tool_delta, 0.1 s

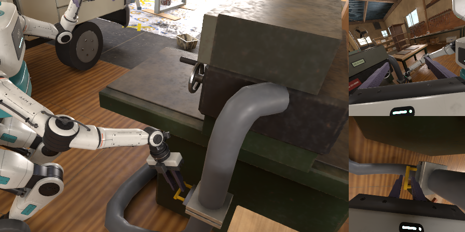R 86 851 715, 43 90 -7, 81 -42 -41, 29. L -287 286 1141, 40 7 -91, -91 15 -39, 128. Camera 1369, 5 58 81, 100 -8 0

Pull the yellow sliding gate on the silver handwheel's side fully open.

R500500519499500500500 L500500500500500500500
